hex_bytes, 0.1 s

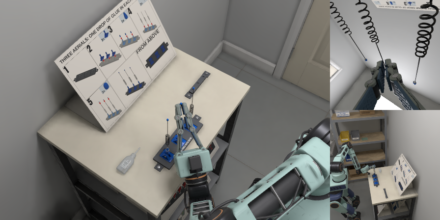R 45 880 583, -20 -56 81, -97 2 -24, 5. Base. Camera 1084, 0 83 55, 100 0 0

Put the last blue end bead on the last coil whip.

8037FF7FD7F27FC7EADD7800800800
